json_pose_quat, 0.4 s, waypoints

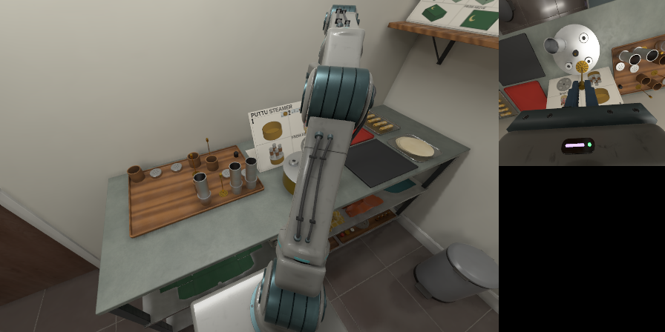R 496 -356 1232, 1 0 -100, 14 99 0, 11. Base. Head -23 44. Camera -1 118 1545, 66 -28 -70, -39 -92 0
{"arm": {"position": [0.496, -0.356, 1.232], "rotation": [0.003, 0.068, 0.998, -0.001], "gripper": 0.011}, "base": [0.000, 0.000, 0.000], "head": [-0.403, 0.775]}

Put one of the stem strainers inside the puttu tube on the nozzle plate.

{"arm": {"position": [0.420, -0.433, 1.244], "rotation": [0.002, 0.068, 0.998, -0.001], "gripper": 0.000}}
